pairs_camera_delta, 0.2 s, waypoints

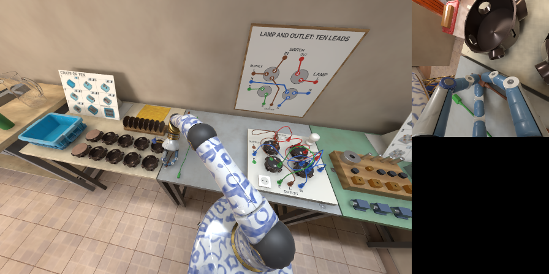R -221 148 778, -27 94 21, 32 -11 94, 8, tips 0 -10 145, 12 4 145, -13 4 146. Base. Head 12 52. Camera 716, 0 -62 -78

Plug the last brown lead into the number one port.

position x=+0 y=+0 z=+0 rotation rx=+0.1 ry=+0.0 rz=+0.0 grip=-3 thumb thumb_x=+0 thumb_y=+16 thumb_z=-10 index index_x=-23 index_y=-10 index_z=-16 middle middle_x=+24 middle_y=-11 middle_z=-16 | base forward=+0 left=+0 turn_left=+0.0
